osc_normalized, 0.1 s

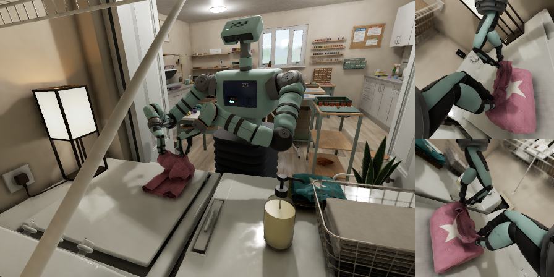R 497 -152 130, 20 21 -96, 58 76 29, 0, tips 12 31 105, 19 41 105, 2 40 105. L 471 -58 130, 24 -4 -97, -84 49 -23, 0, tips 13 -27 105, 18 -39 104, 4 -40 105. Base. Camera 1015 464 470, -76 -55 -35, -57 82 -6

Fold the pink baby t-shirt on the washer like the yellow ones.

[0.036, 0.010, -0.022, -0.005, 0.027, 0.002, 1.00, 0.000, 0.000, 0.000, 0.000, 0.000, 0.000, 0.000, 0.000, 0.000, 0.036, 0.013, -0.021, -0.012, 0.025, 0.001, 1.00, 0.000, 0.000, 0.000, 0.000, 0.000, 0.000, 0.000, 0.000, 0.000, 0.000, 0.000, 0.000]
